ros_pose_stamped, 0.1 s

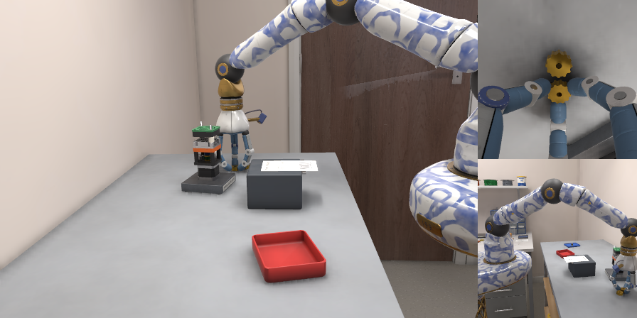R 444 -449 17, 0 2 -100, 30 95 2, 20, tips 0 -16 146, 16 11 146, -15 10 147. Base. Camera 699 593 322, -24 -94 -26, -97 26 -4
pose: {position: {x: 0.4441, y: -0.4491, z: 0.0168}, orientation: {x: -0.150, y: -0.989, z: -0.008, w: 0.002}}
gripper: {position: 0.0197}
thumb: {thumb_x: 0.0000, thumb_y: -0.0163, thumb_z: 0.1459}
index: {index_x: 0.0160, index_y: 0.0113, index_z: 0.1464}
middle: {middle_x: -0.0147, middle_y: 0.0097, middle_z: 0.1466}
base: {forward: 0.0000, left: 0.0000, turn_left: 0.000}

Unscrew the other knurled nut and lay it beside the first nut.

pose: {position: {x: 0.4441, y: -0.4492, z: 0.0175}, orientation: {x: -0.146, y: -0.989, z: -0.008, w: 0.002}}
gripper: {position: 0.0209}
thumb: {thumb_x: 0.0000, thumb_y: -0.0173, thumb_z: 0.1460}
index: {index_x: 0.0171, index_y: 0.0113, index_z: 0.1464}
middle: {middle_x: -0.0157, middle_y: 0.0103, middle_z: 0.1466}
